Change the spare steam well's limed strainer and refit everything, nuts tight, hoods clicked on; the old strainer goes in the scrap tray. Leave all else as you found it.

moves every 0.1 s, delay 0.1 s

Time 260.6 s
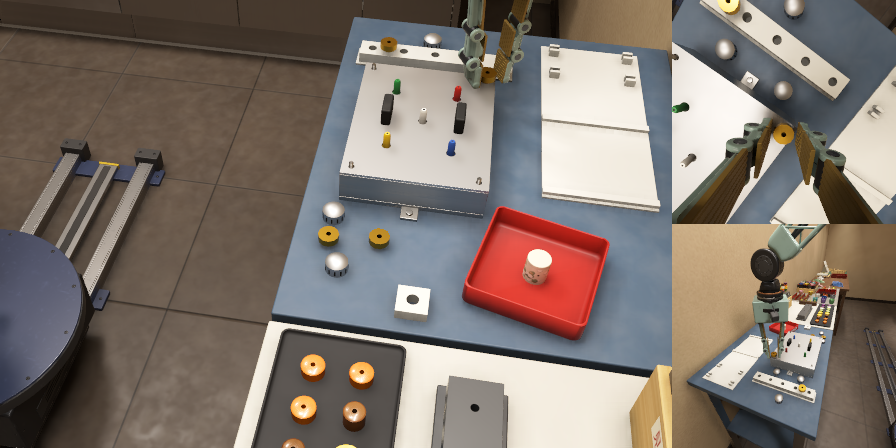C548 R555680487500600500593500537035e460525487

R500500500500459500500
R500500500500459500500
R500500500500459500500
R500500500500459500500
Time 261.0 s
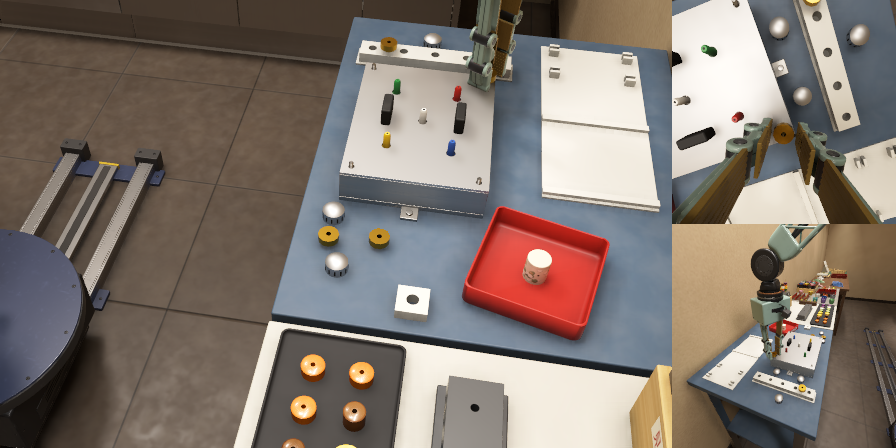C548 R555680487500600500555500583035e460525487

R500500500500459500500
R500500500500459500500
R500500500500459500500
R500500500500458500500
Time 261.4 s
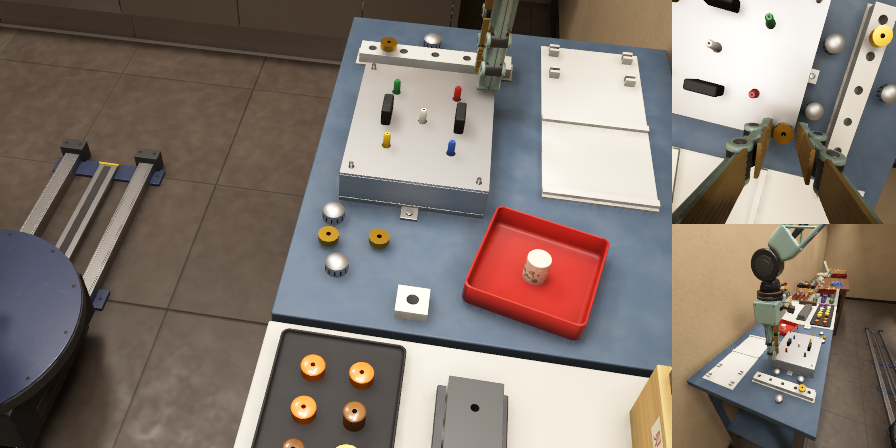C548 R555680487500600500499500600035e460525487

R500500500500458500500
R500500500500459500500
R500501500500459500500
R500500500499459500500
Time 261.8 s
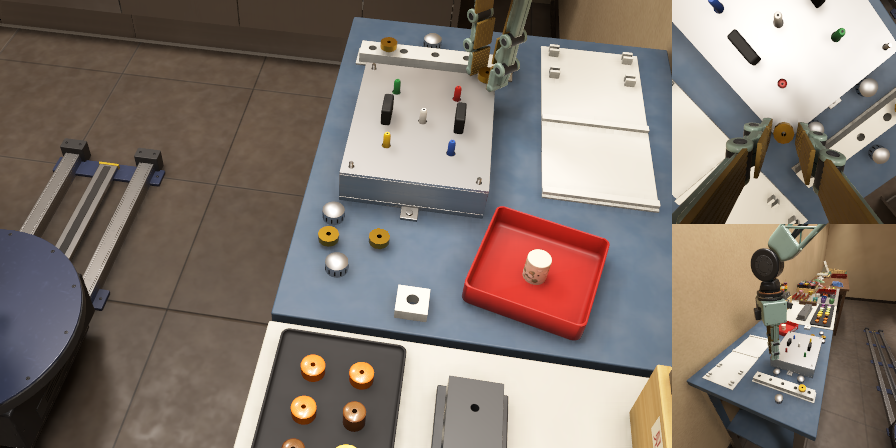C548 R555680487500600500442500581035e460525486

R500500500499459500500
R500500500500459500500
R500500500500459500500
R500500500500459500500
